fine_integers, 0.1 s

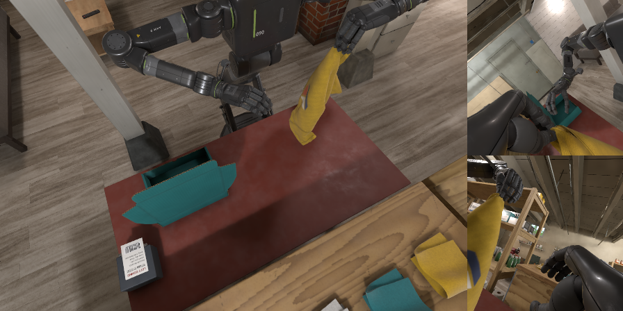R 381 -199 309, 57 58 -58, 61 18 77, 47, tips 16 16 124, 21 78 125, 4 78 126, -13 78 122, -28 80 109. L 409 27 479, -8 -33 -94, 22 91 -34, 0, tips 18 -38 125, 22 -53 126, 7 -49 126, -13 -47 121, -27 -49 110. Base. Camera 826 -492 932, -45 17 -88, 44 90 -5
38127,-19850,30856,13572,22444,13107,4700,1550,1612,12409,2121,7801,12538,371,7823,12559,-1253,7814,12173,-2760,8036,10899,40928,2703,47902,-3579,-30346,5335,0,1830,-3824,12537,2172,-5300,12646,705,-4915,12646,-1256,-4711,12112,-2708,-4907,10953,0,0,0

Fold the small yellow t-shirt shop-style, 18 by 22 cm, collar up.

38126,-20008,30467,13710,22994,12245,4692,1540,1623,12409,2057,7819,12466,368,7827,12558,-1298,7794,12139,-2702,8025,10926,42451,2781,45124,-2921,-30486,5344,0,1970,-7673,10541,1865,-2937,11528,476,-3681,11964,-1255,-4795,12111,-2712,-4984,10949,-2,1,2
